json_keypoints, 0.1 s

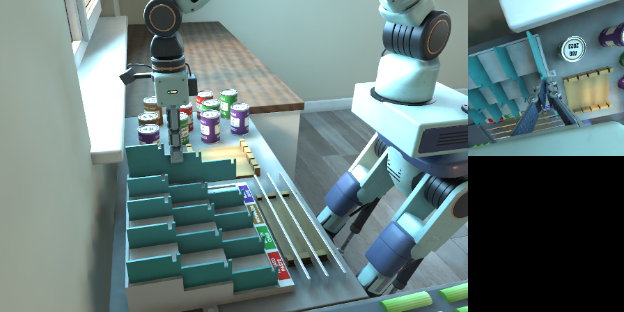R 584 41 899, -1 0 -100, -1 -100 0, 3. Base. Camera 635 792 1299, -20 -85 -48, -97 23 0
{"arm": {"points": [584.6, 41.0, 1019.1, 583.6, 52.1, 899.0, 583.5, 29.0, 899.1]}, "base": [0.0, 0.0, 0.000]}

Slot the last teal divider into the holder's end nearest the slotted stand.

{"arm": {"points": [585.0, 41.4, 997.9, 584.4, 51.4, 877.9, 584.3, 31.4, 878.0]}, "base": [0.0, -0.1, 0.000]}
